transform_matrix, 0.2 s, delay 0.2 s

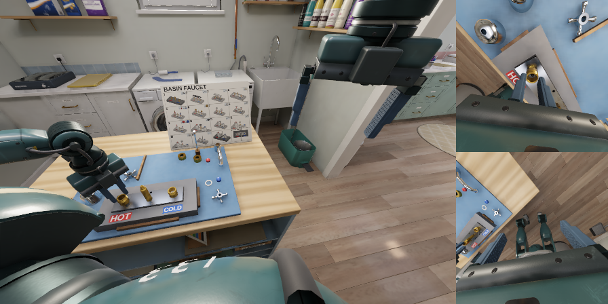R 388 -66 358, 0 0 -100, 0 -100 0, 110. L 248 427 96, 1 0 -100, 96 -27 1, 24. Base. Camera 109 28 493, 71 25 -66, 33 -94 0
right matrix: 1.000 0.001 0.000 0.388 0.001 -1.000 0.001 -0.066 0.000 -0.001 -1.000 0.358; gripper: 0.110
left matrix: 0.267 0.964 0.006 0.248 0.964 -0.267 -0.004 0.427 -0.002 0.007 -1.000 0.096; gripper: 0.024
base: 0.000 0.000 0.000

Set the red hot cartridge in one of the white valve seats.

right matrix: 1.000 0.001 0.000 0.388 0.001 -1.000 0.001 -0.066 0.000 -0.001 -1.000 0.357
left matrix: 0.266 0.964 0.006 0.256 0.964 -0.266 -0.004 0.482 -0.002 0.007 -1.000 0.103
